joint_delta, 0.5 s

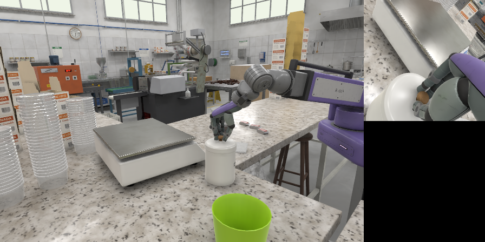R joints -26 101 36 -31 -79 56, 609 185 1064, 0 0 -100, 87 -50 0, 13, tips 15 34 121, 21 62 123, 3 61 123, -12 57 120, -28 59 108. Torso joints 670. Camera 683 921 1326, 8 -96 -26, -100 -7 -3

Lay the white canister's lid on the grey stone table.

R501518503502485490487t501513495i500492497m501495498r500500500l500501500
